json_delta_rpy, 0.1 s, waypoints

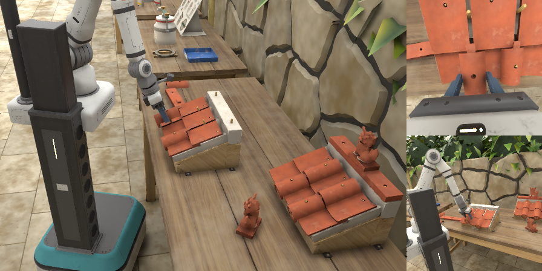R -23 -389 129, 14 -38 -91, -93 -36 0, 55. Base. Camera -1342 -700 880, 84 10 -53, 14 -99 4

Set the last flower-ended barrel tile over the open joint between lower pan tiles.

{"arm": {"position": {"x": 0.8, "y": -5.0, "z": -22.4}, "grip": 0.42}, "base": {"forward": -0.3, "left": 0.0, "turn_left": 0.0}}
